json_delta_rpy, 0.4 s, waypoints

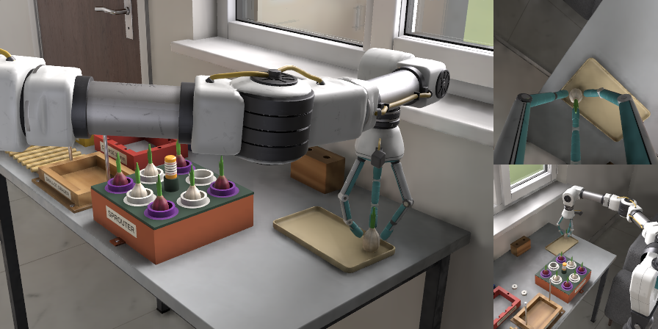R 711 -340 48, 0 0 -100, -14 99 0, 36, tips 0 -24 199, 22 13 199, -21 12 200. Base. Camera -128 -1004 605, 59 72 -38, 78 -63 0

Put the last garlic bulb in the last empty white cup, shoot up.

{"arm": {"position": {"x": 0.3, "y": 0.1, "z": -7.7}, "rotation": {"roll": 0.0, "pitch": -0.1, "yaw": 0.0}, "grip": 0.11, "thumb": {"thumb_x": 0.0, "thumb_y": 8.8, "thumb_z": 0.0}, "index": {"index_x": -5.6, "index_y": -3.3, "index_z": 0.0}, "middle": {"middle_x": 8.8, "middle_y": -5.2, "middle_z": 0.0}}, "base": {"forward": 0.1, "left": 0.1, "turn_left": 0.0}}
